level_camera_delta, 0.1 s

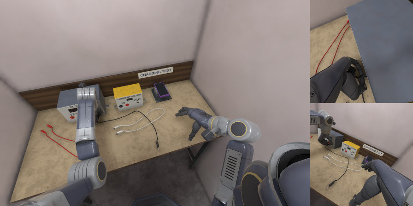R 129 513 306, -37 93 8, -37 -23 90, 96, tips 15 -12 123, 21 106 124, 4 106 125, -13 107 122, -28 104 102. L -317 637 443, 31 86 40, 80 -47 38, 0, tips 19 -35 106, 22 -55 108, 6 -45 63, -10 -43 56, -22 -42 51. Base. Camera 672, 0 76 65, 100 0 0

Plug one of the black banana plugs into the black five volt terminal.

R500500500 L500500500t503489494i499510494m500500500r500500499l500500500 B500500500
